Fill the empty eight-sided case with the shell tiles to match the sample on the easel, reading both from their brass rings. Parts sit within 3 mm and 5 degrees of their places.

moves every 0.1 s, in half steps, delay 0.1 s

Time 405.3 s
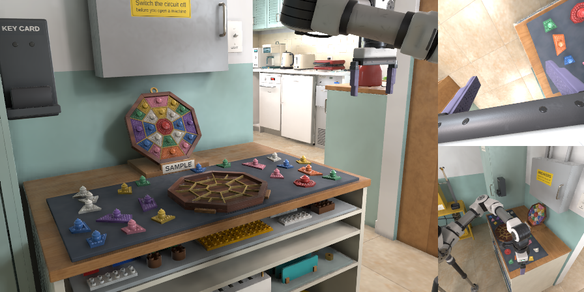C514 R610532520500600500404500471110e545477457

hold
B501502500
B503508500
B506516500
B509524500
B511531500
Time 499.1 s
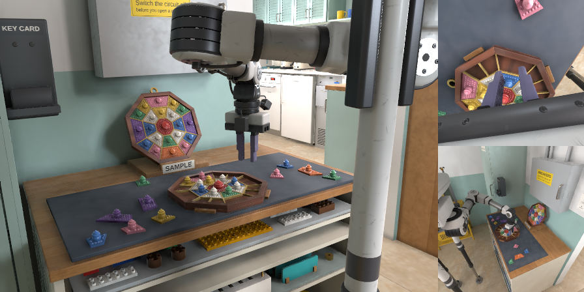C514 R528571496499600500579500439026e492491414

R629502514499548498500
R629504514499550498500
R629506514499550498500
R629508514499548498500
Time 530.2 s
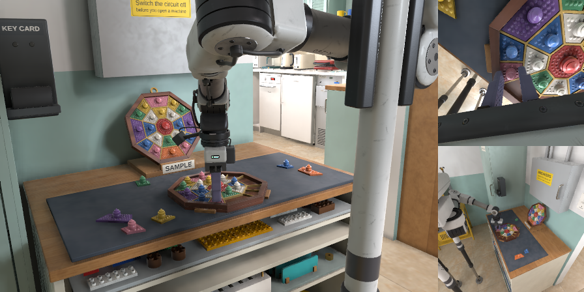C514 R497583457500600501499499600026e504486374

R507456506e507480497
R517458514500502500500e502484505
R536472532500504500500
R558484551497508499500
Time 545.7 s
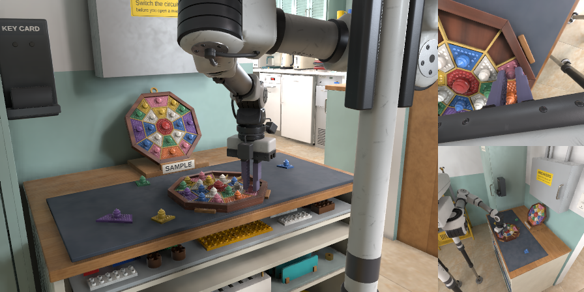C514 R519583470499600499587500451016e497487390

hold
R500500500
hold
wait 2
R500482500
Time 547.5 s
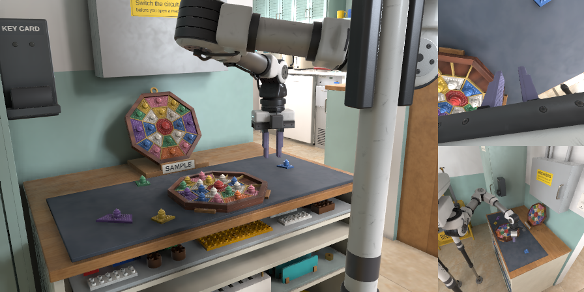C514 R539572508499600499597501524026e494487435

R555508602502442499500
R550510591502448499500
R541510576503458501500
R528510551503472501500
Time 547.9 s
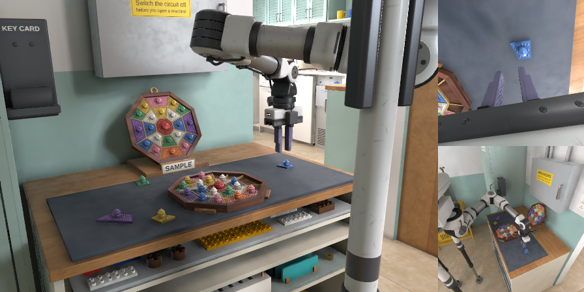C514 R550574527499600499582501557026e500491456

R515512528502484499500
R505520511500492500500
R500526504
R501520502
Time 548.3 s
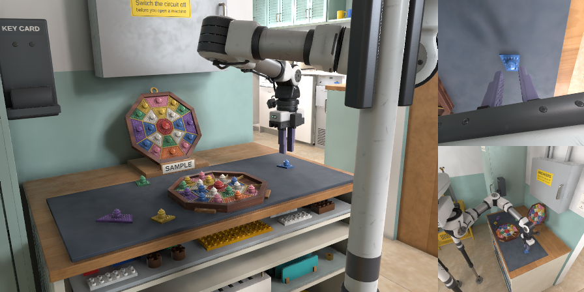C514 R552578531499600499577501563026e502493461

hold
hold
hold
R499516498
R497530499
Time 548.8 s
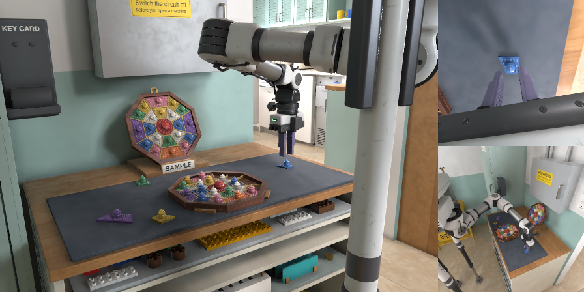C514 R552579531499600500578501563026e502494461

R497536499
R500530500502498499500
R500518500
R500506500500500500500
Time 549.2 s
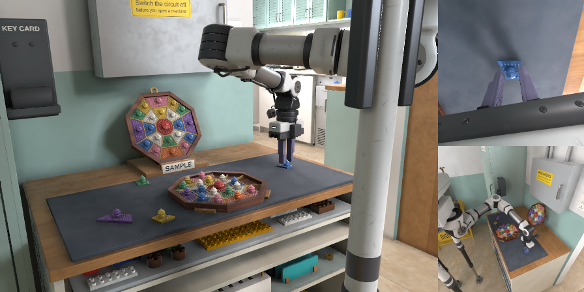C514 R551586531499600500577500564026e501497461

hold
R500500500500500500475
hold
hold
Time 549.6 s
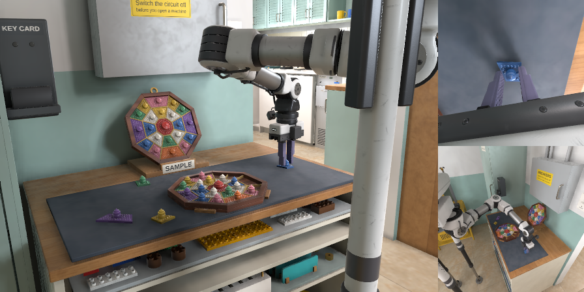C514 R551586531499600500577500564020e502497461

hold
hold
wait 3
R500482500
R499464498
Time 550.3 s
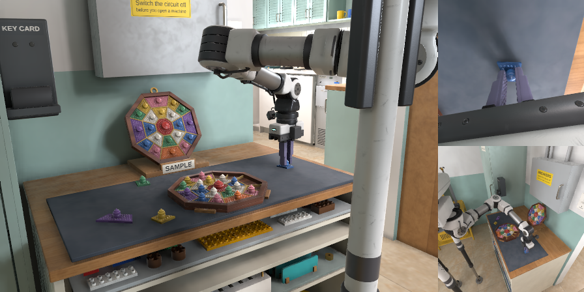C514 R551584531499600500577500564016e501497461

R498452495500506500500
R494454487500516500500
R485456472499536498500
R473460455500554500500
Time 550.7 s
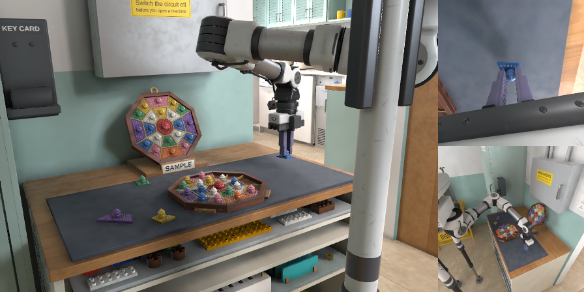C514 R549574527500600500587500549016e500491457

R464472439500574500500
R460486430500588500500
R455494426497594499500
R455496424497594499500
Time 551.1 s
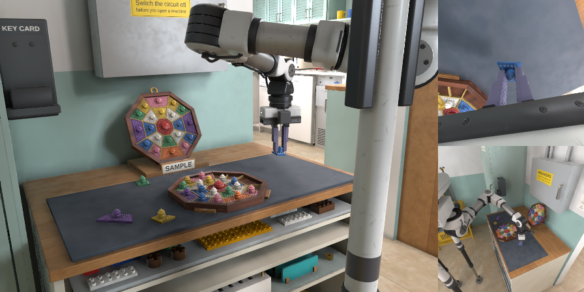C514 R542571515500600500600500499016e495488441

R455496424500594500500
R457500425500594500500
R457502425500596500500e493502407
R455506424497596499500
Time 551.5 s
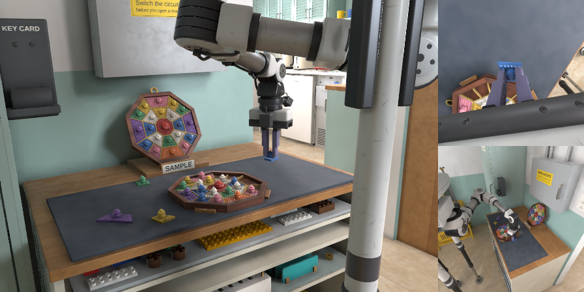C514 R533571499500600500578500437016e492487422

R455506424499596498500
R455508426500592500500
R461508434500582500500
R469510446498570501500
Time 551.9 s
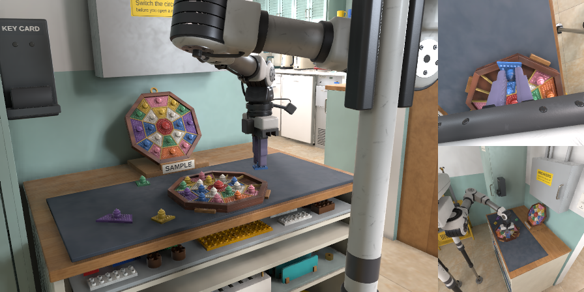C514 R523573483501600500519500402016e494487403

R479518463498548501500
R488526479500528500500
R494532492
R497532497
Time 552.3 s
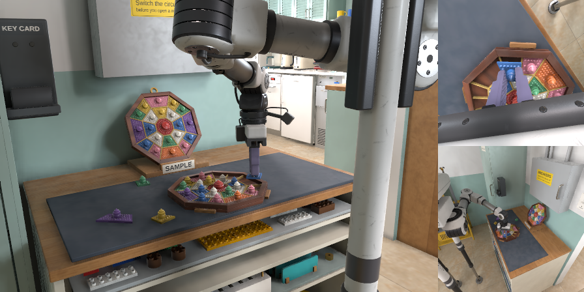C514 R521578479500600499501499400016e494488398

R500520500
hold
R500500500
R500500500
hold
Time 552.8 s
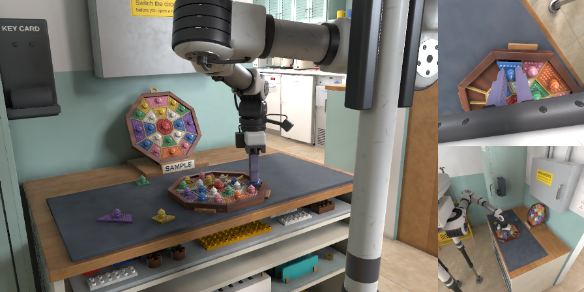C514 R521580479500600499502499400016e494490399

R500504500
R502506499
R500510500
R500512500
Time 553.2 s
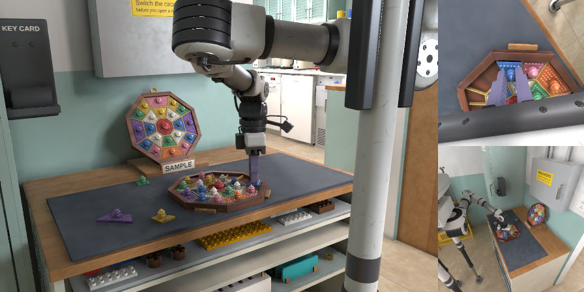C514 R521581479500600499502499400016e494490399

R500512500
R500512500
hold
hold
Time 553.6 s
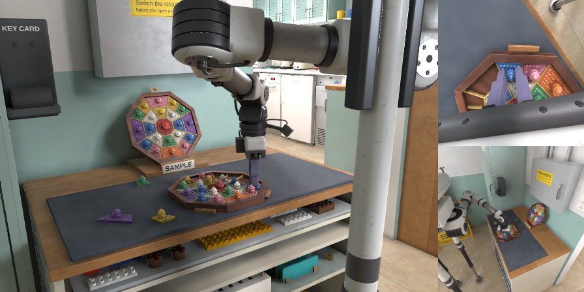C514 R521583479500600499502499400016e494492399

hold
R500502500
R500502500500500500510
hold
hold
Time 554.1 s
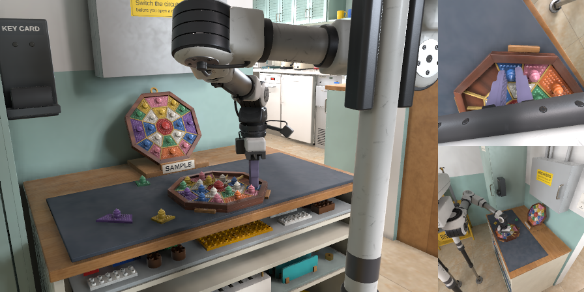C514 R521583479500600499502499400016e494492399

hold
hold
hold
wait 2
R500484500
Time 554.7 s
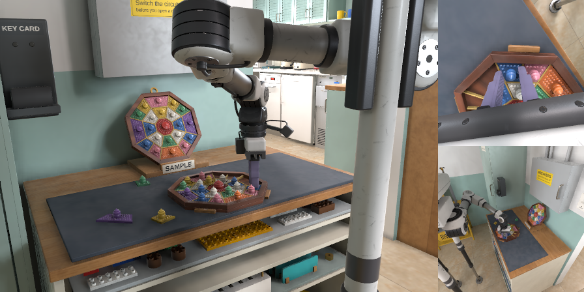C514 R521583479501600499502499400026e494492399

R500466500
R494454496
R482456490
R458468480
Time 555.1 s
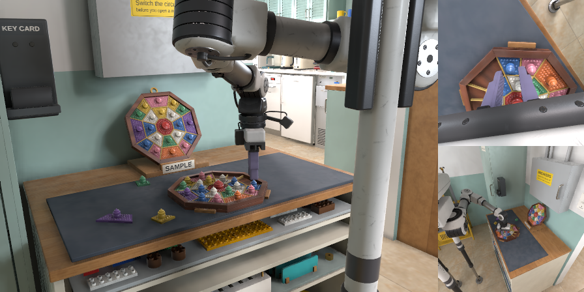C514 R520575478500600500502500400026e495487396

R431482470500498500500
R407490459500496500500
R392490450500496500500
R386490446501496502500
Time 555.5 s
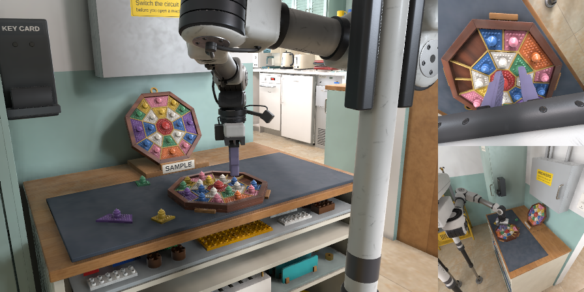C514 R499572469501600500504500400026e499485385

R383492445501496502500
R384496447500496500500
R384500447500496500500
R384504447499496503500
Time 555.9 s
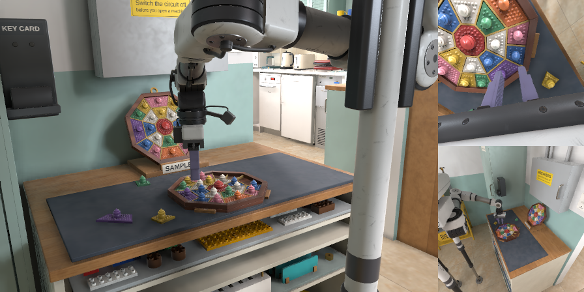C514 R479571460501600500506500400026e503485377

R384506447499496503500
R384508447500496500500
R387508448500496500500
R400510453501496502500
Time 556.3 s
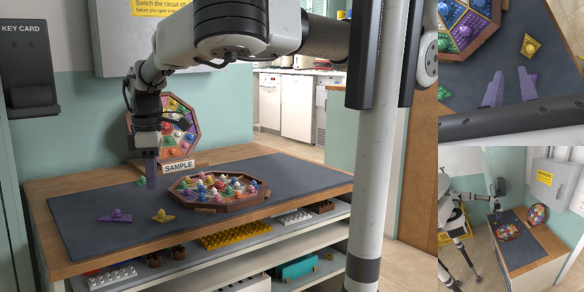C514 R452573447501600500510500400026e503490376

R417510463
R445508475499498503500
R467508486
R487516495
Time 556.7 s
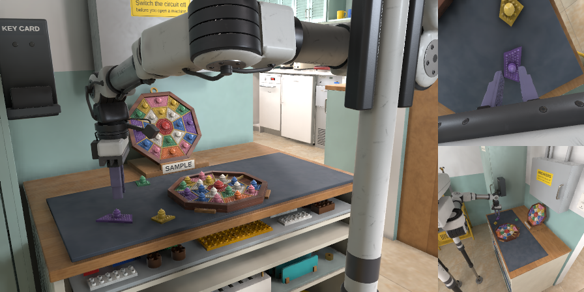C514 R442575443500600499511499401026e501493378

R496524500
R499520503
hold
hold
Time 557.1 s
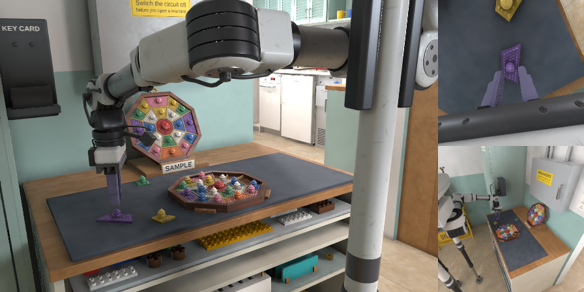C514 R442578443500600499511499401026e501495378

R502500499
R500502500
R500516500502498499500
R498528501
R498534501500498500500
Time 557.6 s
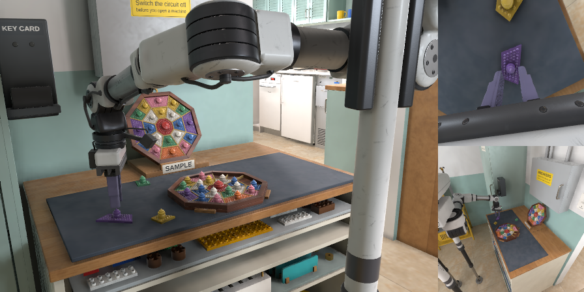C514 R442581443500600500512500401026e501496378

R498530501
R500520500
hold
R500500500
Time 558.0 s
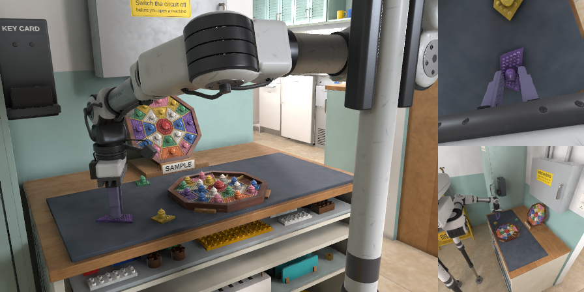C514 R442585443500600500512500401026e500499379

R500498500500500500475
hold
R500500500
hold
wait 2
